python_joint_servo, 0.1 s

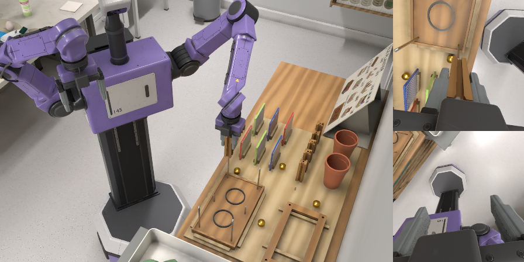R joints 170 28 50 75 41 -159 107, 374 -200 600, 0 0 -100, 0 -100 0, 94. L joints 162 43 19 124 -32 -75 8, 414 255 234, 0 0 -100, -80 -60 0, 30. Torso joints 761. Base. Camera 1375 -339 1454, -63 30 -72, 45 89 -1
right.servo_j([2.959, 0.490, 0.881, 1.316, 0.710, -2.779, 1.868])
right.gripper.move(0.094)
left.servo_j([2.829, 0.752, 0.340, 2.156, -0.561, -1.304, 0.140])
left.gripper.move(0.030)
torso.move(0.761)
base.move(0.000, 0.000, 0.000)

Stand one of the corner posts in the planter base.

left.servo_j([2.812, 0.751, 0.336, 2.160, -0.581, -1.282, 0.139])
left.gripper.move(0.000)
